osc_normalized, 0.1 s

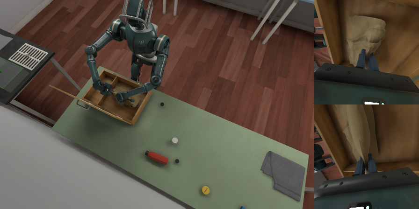R 508 -63 924, -32 15 -94, 94 -3 -33, 10. L 515 92 923, -33 -14 -93, 94 -3 -33, 9. Base. Camera 943 640 2235, -35 -20 -91, -45 89 -1

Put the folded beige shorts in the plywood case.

[0.048, 0.003, -0.036, 0.001, -0.035, 0.001, 0.90, 0.049, 0.003, -0.038, 0.001, -0.035, 0.006, 0.91, 0.000, 0.000, 0.000]
